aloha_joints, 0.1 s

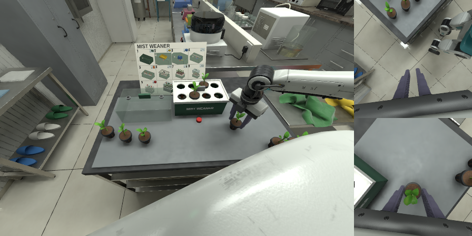R joints 100 86 -115 122 -106 81 -62, 347 -435 65, 3 -17 -99, -98 -18 0, 55. L joints 105 81 -72 123 111 -115 -10, 311 360 291, 0 0 -100, -84 -54 -1, 20. Torso joints 366. Base. Head -23 52. Camera 140 -29 529, 57 -24 -78, -39 -92 0
[1.829, 1.409, -1.258, 2.146, 1.935, -2.013, -0.170, 0.15, 1.742, 1.495, -2.001, 2.121, -1.854, 1.421, -1.083, 0.43, 0.366, 0.000, 0.000, 0.000, -0.396, 0.899]

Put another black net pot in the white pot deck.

[1.829, 1.409, -1.258, 2.146, 1.935, -2.013, -0.171, 0.15, 1.742, 1.494, -2.001, 2.121, -1.854, 1.421, -1.083, 0.40, 0.366, 0.000, 0.000, 0.000, -0.394, 0.899]
